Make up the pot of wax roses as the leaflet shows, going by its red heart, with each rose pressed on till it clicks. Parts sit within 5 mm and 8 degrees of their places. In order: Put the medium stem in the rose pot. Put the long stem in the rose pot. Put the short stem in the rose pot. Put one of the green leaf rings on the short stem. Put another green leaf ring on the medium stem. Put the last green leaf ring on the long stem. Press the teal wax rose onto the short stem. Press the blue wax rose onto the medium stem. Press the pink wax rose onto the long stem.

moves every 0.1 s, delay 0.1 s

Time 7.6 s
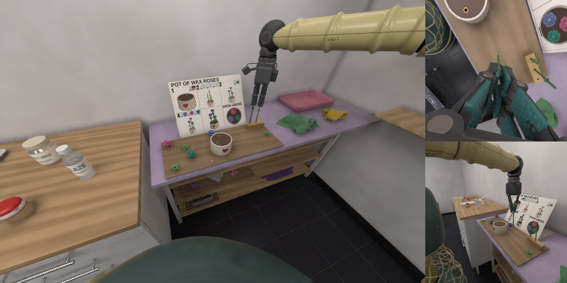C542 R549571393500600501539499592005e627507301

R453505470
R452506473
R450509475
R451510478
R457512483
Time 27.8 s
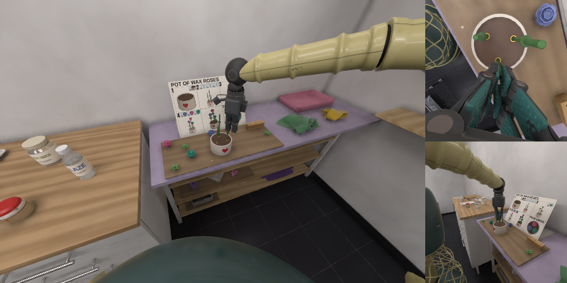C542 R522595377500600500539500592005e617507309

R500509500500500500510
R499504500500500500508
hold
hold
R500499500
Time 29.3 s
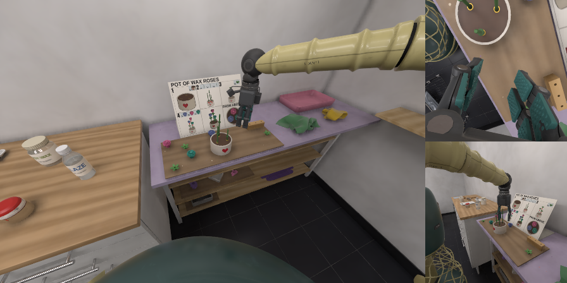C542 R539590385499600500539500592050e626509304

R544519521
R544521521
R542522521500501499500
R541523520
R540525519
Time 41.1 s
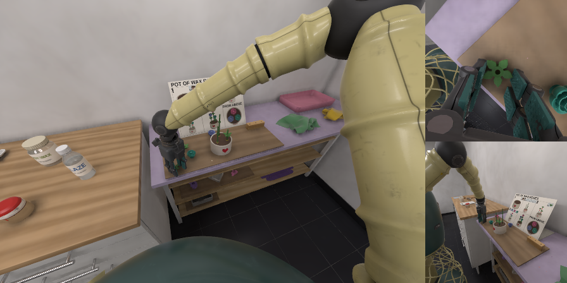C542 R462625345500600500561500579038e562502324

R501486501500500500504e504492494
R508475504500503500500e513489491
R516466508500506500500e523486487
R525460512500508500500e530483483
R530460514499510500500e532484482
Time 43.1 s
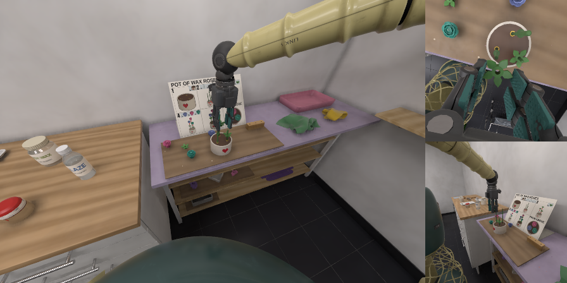C542 R511583368500600500595500532038e603487299

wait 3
R499500501
R497501503
R496502503
R497502503
R497502503
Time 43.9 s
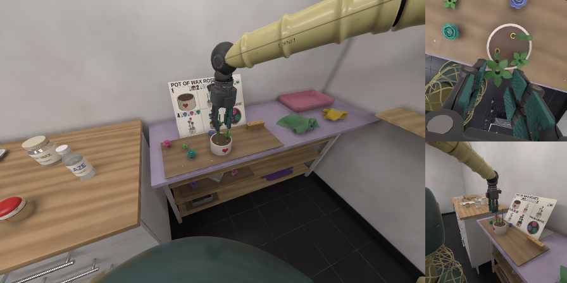C542 R510583369500600500595500532038e602487300

R497502503
R497502503
R497501503
R498503502
R499505500
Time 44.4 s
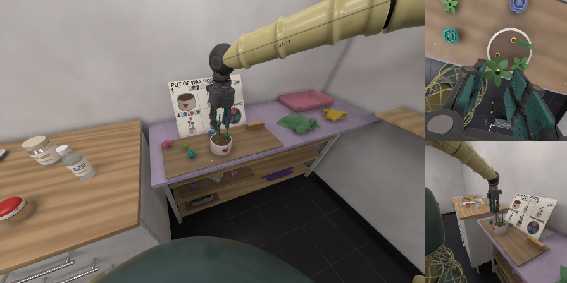C542 R509584371500600500595500532038e600488302

R500506499
R500505499
R500503500
hold
hold
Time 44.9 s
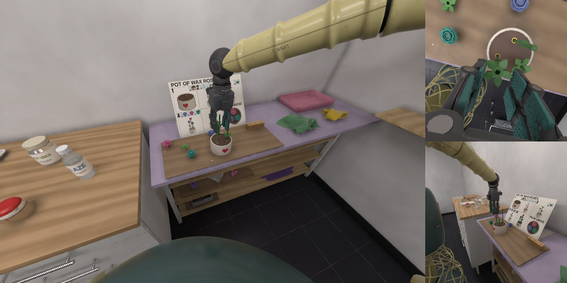C542 R509587371500600500595500532038e600489303

hold
R500504500
R500509500
R499515500
R499518500
R500515500
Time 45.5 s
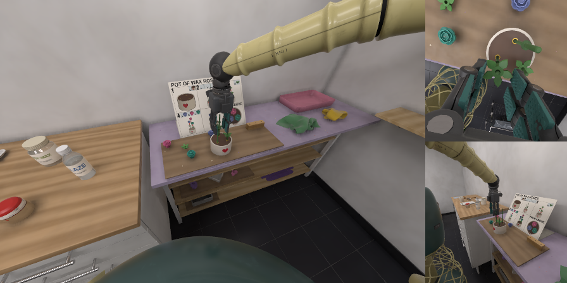C542 R509590371500600500595500532038e600490304

R500510500500500500510
R500505499500500500509
hold
hold
R500498500
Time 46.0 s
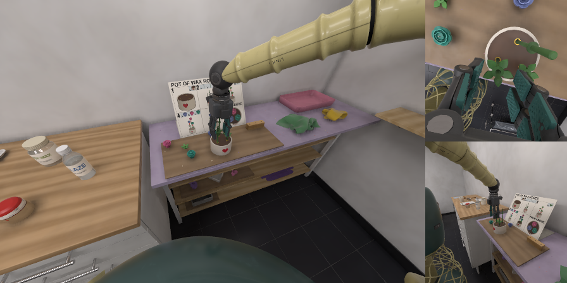C542 R509595371500600500595500532047e599492306

R500493500
R499486500e498493494
R496475501500499500500
R491468502500497500503
R483472505500495500500
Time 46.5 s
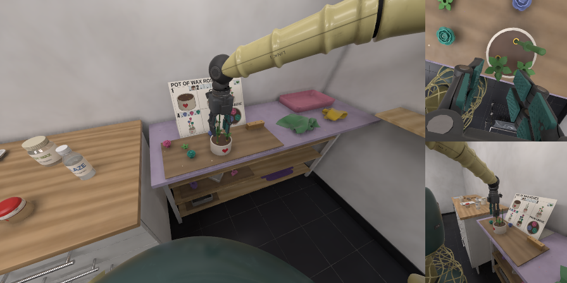C542 R508591371500600500595500533047e599489303

R473483508500492500500
R462498511500489500500
R455512512500486500500
R455523513500486500500
R457529512500487500500
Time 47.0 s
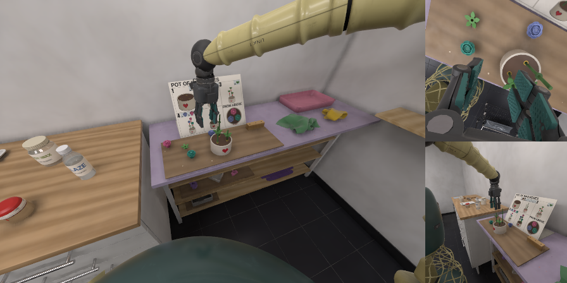C542 R492583376500600500587500549050e588491310

R460533511501488500500
R462536510501488501500
R465538509500489501500e469524522
R468540508500490501500
R475538506501493501500
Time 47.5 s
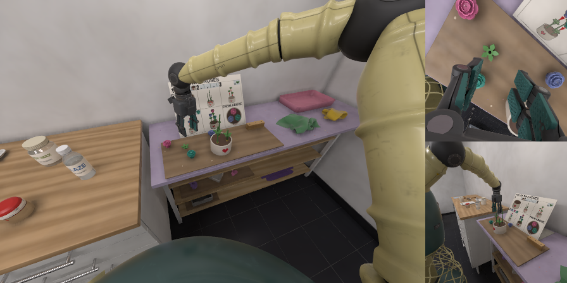C542 R471601382500600499574500567050e570504325

R484534504501495501500
R493524502
R498516501
R500507500501500500500
hold
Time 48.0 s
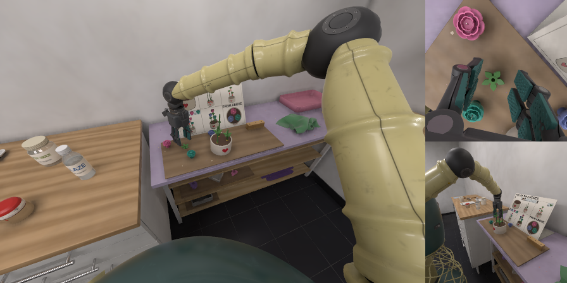C542 R463616384500600499568501573050e562513331

hold
hold
R500505500
R501509500500499500500
R500514500
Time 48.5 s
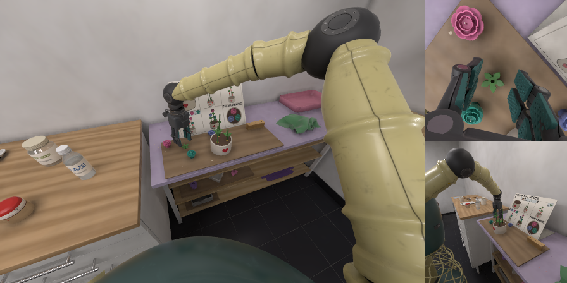C542 R463617384500600500568500573050e562513331

R500515500
R500513499
R500510499
R500505500
hold
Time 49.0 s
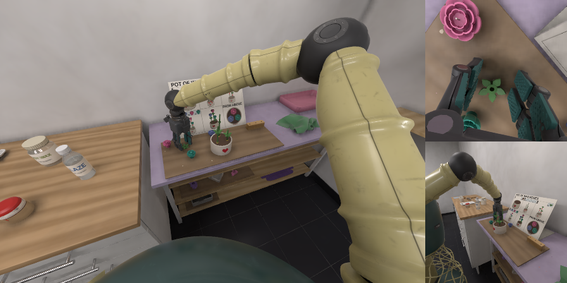C542 R463624384500600500568500574050e561517333

hold
R500500499500499500481
hold
R500500500500500500500
hold
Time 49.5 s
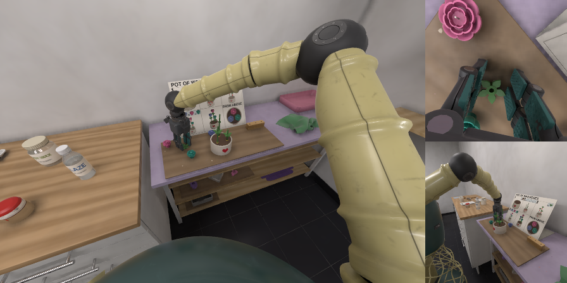C542 R463625384500600500567500574038e561517333

R500496500
R500490500
R504480500500501500504
R510468501500503500500e510482489
R517459502500505500500e516477485
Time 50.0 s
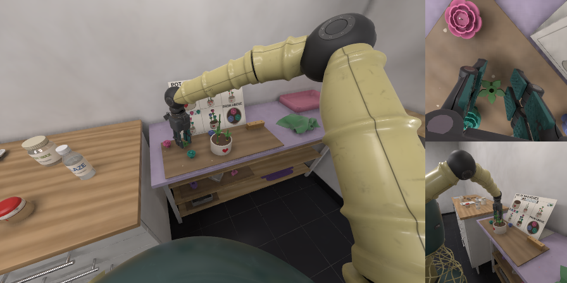C542 R465619384500600500568500573038e563515332

R523455502499507500500e520477484
R528455504499509500500
R531456504500510500500
R533458504500510499500
R535459504499510499500
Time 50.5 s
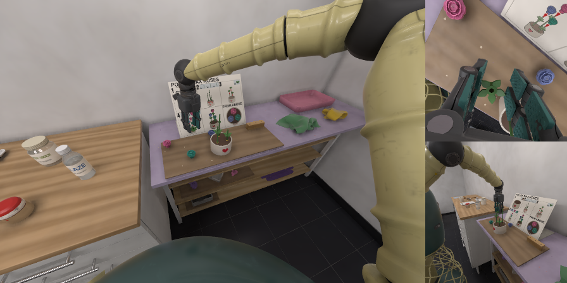C542 R479595385499600501578500562038e574502323

R536461504499511499500
R537463505500512500500
R539466505500512500500
R540471505500512499500
R535482504499511499500
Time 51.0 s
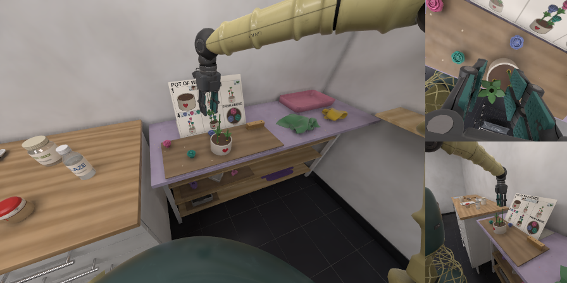C542 R499575388499600500590500544038e588493312

R527493503499509499500
R518504502500506499500
R509510502e504499498
R503509500
R500504500500500500500
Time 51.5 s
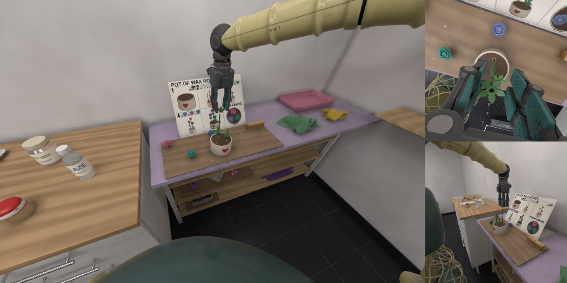C542 R510574389500600500594500533038e595492307

R500501500
hold
hold
R498501501
R498502502
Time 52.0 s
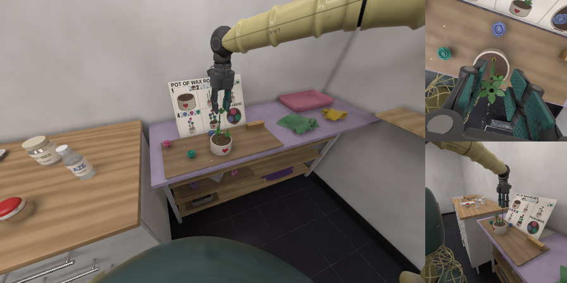C542 R510575389500600500594500533038e595492308

R497503503
R497504504
R498504503
R499505501
R500505500
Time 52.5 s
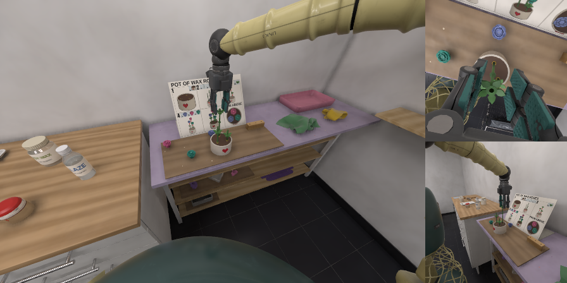C542 R509577390500600500594500533038e594493309

R500505500
R500504500
hold
hold
hold
hold
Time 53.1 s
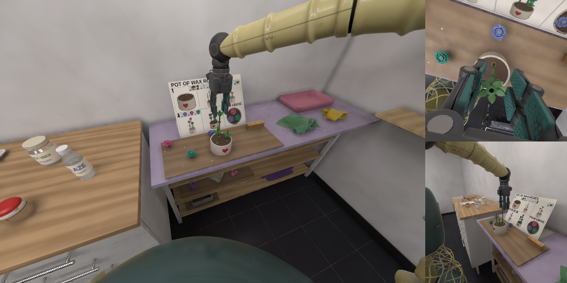C542 R509579391500600500594500533038e594494310

R500505500
R500510499
R499515500
R499517500
R499515500
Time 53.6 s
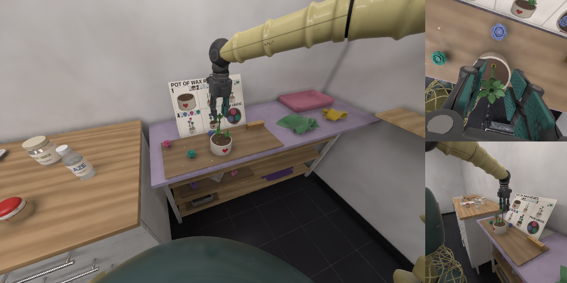C542 R509584391500600500594500533038e594495311

R500510500500500500510
R500505500500500500509
hold
hold
R500498499
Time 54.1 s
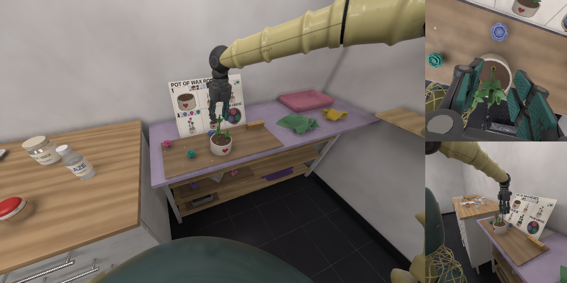C542 R509588391500600500594500533047e594497312

R500493499
R500487499
R498477498500499500500
R494470496500498500504
R488472490500496500500
